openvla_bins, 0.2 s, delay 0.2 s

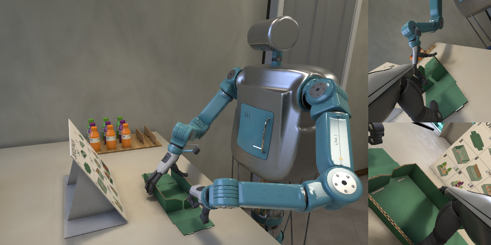R -60 254 1039, 12 93 36, -83 29 -47, 96, tips 15 -37 105, 22 131 107, 4 130 108. L 40 290 843, -17 85 51, 46 52 -72, 28, tips 16 -17 107, 16 -77 108, 6 -44 74. Base. Camera 1408, 2 -96 -27

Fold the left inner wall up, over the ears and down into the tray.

128 128 128 128 128 128 255 128 128 128 128 128 128 128 128 128 128 128 128 128 128 128 74 128 128 128 128 128 128 128 128 128 128 128 128
